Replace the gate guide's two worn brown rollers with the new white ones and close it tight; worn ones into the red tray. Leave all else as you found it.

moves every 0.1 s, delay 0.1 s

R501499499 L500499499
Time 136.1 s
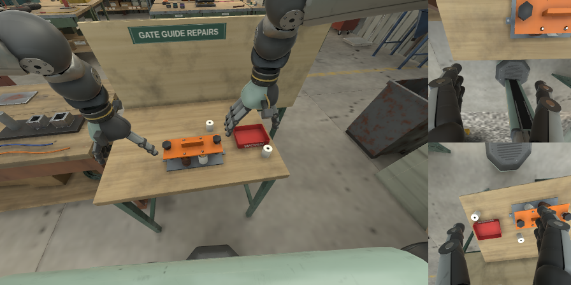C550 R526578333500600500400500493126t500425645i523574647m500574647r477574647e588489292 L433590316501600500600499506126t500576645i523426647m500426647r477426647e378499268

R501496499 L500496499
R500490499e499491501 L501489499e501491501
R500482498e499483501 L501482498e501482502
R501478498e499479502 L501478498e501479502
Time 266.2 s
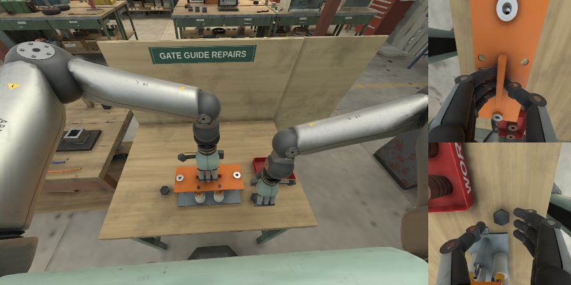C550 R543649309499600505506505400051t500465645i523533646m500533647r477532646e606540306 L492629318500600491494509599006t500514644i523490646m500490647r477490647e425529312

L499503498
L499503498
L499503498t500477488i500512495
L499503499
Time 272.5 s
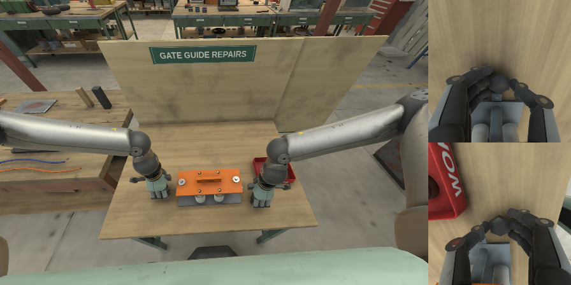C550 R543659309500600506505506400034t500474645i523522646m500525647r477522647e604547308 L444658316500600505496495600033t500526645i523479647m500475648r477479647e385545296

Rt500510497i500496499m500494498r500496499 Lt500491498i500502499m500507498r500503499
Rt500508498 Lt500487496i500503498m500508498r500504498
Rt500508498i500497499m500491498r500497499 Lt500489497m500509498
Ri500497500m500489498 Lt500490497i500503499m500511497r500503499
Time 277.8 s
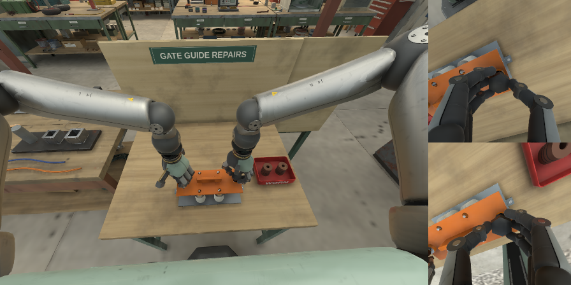C550 R520634322500600500591500459032t500478644i523517645m500527647r477518645e582524316 L465634317499600500414500551031t500524645i523484645m500475647r477485645e400530305

R499500499500559500500e502509501 L503500502500558499500
R499500499500558500500 L503500502500558500500
R499501499500558500500 L504500501500559500500
R499501499500558501500e501504501 L504500501499559499500e507491501
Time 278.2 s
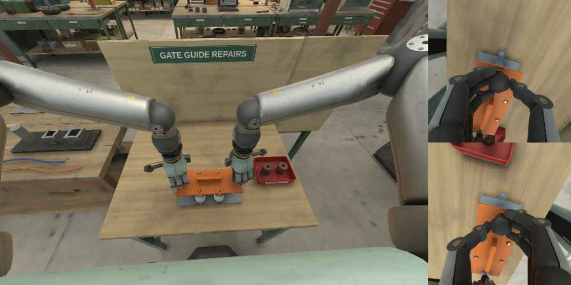C550 R521634322501600500527500404032t500478644i523517645m500527647r477517645e584527316 L465633317499600500484500599031t500524645i523484645m500474647r477485645e402525304

R498500499500558501500 L504500500499559499500e509490501
R498500499500559500500 L504500499500559500500e508490501
R498500500500558500500 L504500499500558500500t500493498m500515496e507490500
R498500500500558501500 L503500498499558500500e507491500
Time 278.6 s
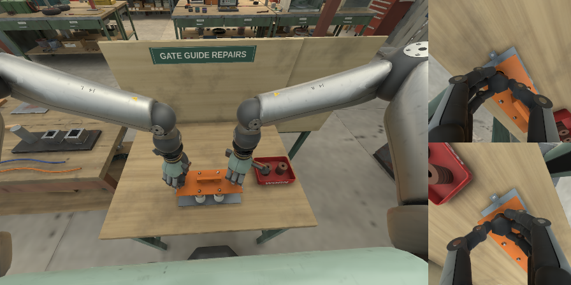C550 R521634321501600500444500417032t500477645i523517645m500527647r477517645e585530316 L465634317499600501565500576031t500523644i523484645m500474647r477485645e405522305

R498500500501558501500 L503499498499558500500
R498500500501559500500 L503499498499559500500
R498500500500558500500e499503501 L502500498499558499500e508489499
R499500501500557500500 L501500498499558499500
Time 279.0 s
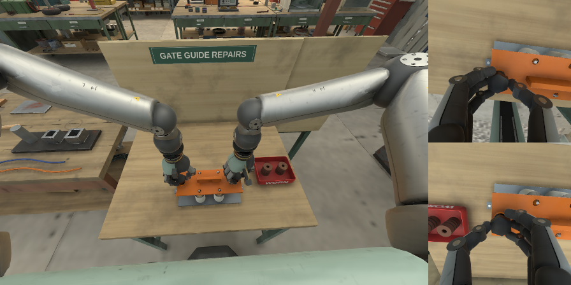C550 R521634321501600500401501489032t500477645i523517645m500526647r477517645e587534316 L466634317499600500600501500031t500522644i523484645m500473647r477485645e408518304

R499501501501559500500e498495500 L501499498500559500500e500500500
R499501501501558500500e497493500 L501500498500557500500
R499500500500558500500 L500500499499558500500
R500500500500552500500e502508501 L500499499500551500500
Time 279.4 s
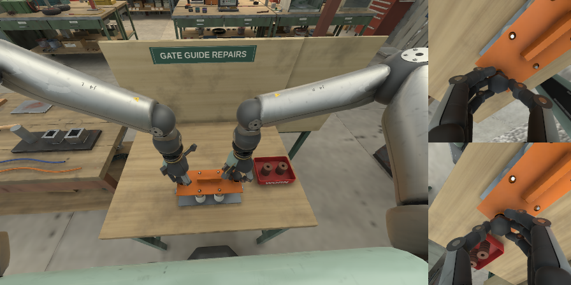C550 R521634320500600500435501576032t500476645i523517645m500525647r477516645e587533317 L466634317500600500555500417031t500523644i523484645m500474647r477485645e410515304

R500501500500539500500 L500499499500538500500
R501499500501523500500 L500498499500523500500
R501496500501510500500 L501495500500510500500
R501494500 L501493500
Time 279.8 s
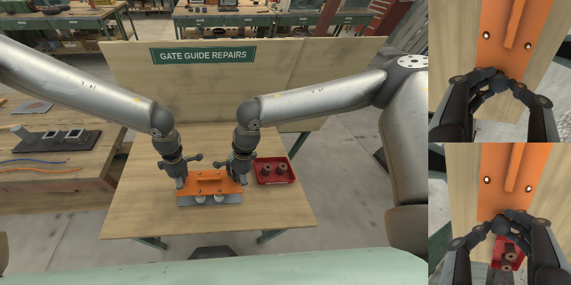C550 R520635320500600500469500595032t500476645i523517645m500525647r477516645e587535317 L466634316501600500520500402031t500524645i523484645m500474647r477485645e410513303

Rt500510498i500499500m500487497
R501495499 L501494499
Lt500490497m500512496r500501499
Rt500511497i500498500r500498500
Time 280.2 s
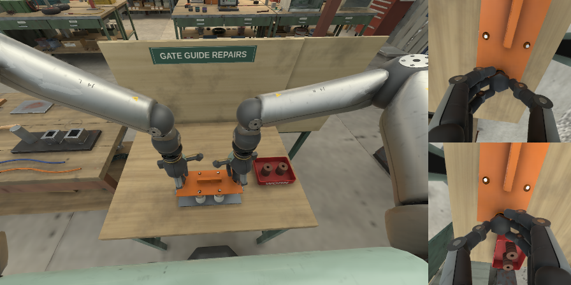C550 R520634320500600500470500595032t500476646i523516645m500525647r477516645e587535316 L466633316501600500519500402031t500525645i523484645m500475647r477485645e410512302

hold
Rm500486496
R501497500t500506498m500491498 L501498499t500494498m500508498
R501499500500499500500t500501500i500501500m500498500r500500499 L501500499500499501500t500499500m500501500r500501500
R501501500500498500500t500499500m500501500r500501500 L501501499500498501500t500501500i500499500m500499500r500499500
R501501500501498500500i500502500r500502500 L501501499500497500500
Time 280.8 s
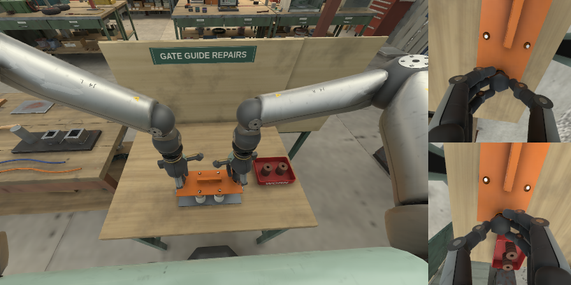C550 R520634320500600500469500595033t500475646i523515645m500526648r477516645e587535316 L466633316500600500520500402033t500525645i523484645m500474647r477485645e411512303

R501500500501496500500t500499500i500502500m500501500 L501501499500496500500t500501500i500498500m500499500r500498500
R500500500500491500500i500503500m500501500r500502500e499497500 L500501499500492500500t500501500i500498500m500499500r500498500
R500500500500481500500t500496499i500505500m500504499r500505500 L500500498500481500500t500504499i500495500m500496499r500495500
R500499499500465500500t500492499i500511501m500507499r500509501 L501500498500464500500t500508499i500489501m500493499r500486501
